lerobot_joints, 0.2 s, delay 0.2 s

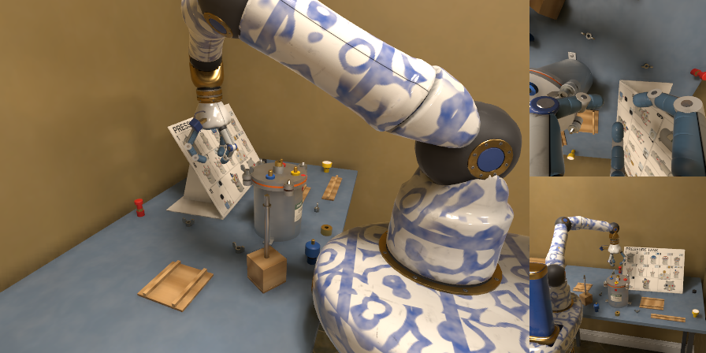R joints -16 57 -68 86 51 72 -33, 535 -218 198, -1 -5 -100, 91 -41 1, 46, tips 0 -30 135, 28 16 135, -27 16 135. Torso joints 582. Base. Camera 179 435 453, 30 -87 -38, -95 -33 0
{"j1.pos": -16.5, "j2.pos": 56.6, "j3.pos": -68.3, "j4.pos": 86.4, "j5.pos": 51.2, "j6.pos": 71.9, "j7.pos": -33.2, "grip.pos": 32, "thumb_x.pos": 0.0, "thumb_y.pos": -29.7, "thumb_z.pos": 134.9, "index_x.pos": 27.8, "index_y.pos": 15.6, "index_z.pos": 135.3, "middle_x.pos": -27.3, "middle_y.pos": 15.8, "middle_z.pos": 135.0, "t1.pos": 582.3, "forward.pos": 0.0, "left.pos": 0.0, "turn_left.pos": 0.0}

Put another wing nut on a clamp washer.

{"j1.pos": -16.0, "j2.pos": 70.0, "j3.pos": -63.8, "j4.pos": 74.4, "j5.pos": 56.5, "j6.pos": 67.0, "j7.pos": -21.6, "grip.pos": 30, "thumb_x.pos": 0.0, "thumb_y.pos": -28.7, "thumb_z.pos": 132.6, "index_x.pos": 24.9, "index_y.pos": 14.5, "index_z.pos": 132.8, "middle_x.pos": -25.0, "middle_y.pos": 14.6, "middle_z.pos": 132.7, "t1.pos": 582.3, "forward.pos": 0.0, "left.pos": 0.0, "turn_left.pos": 0.0}
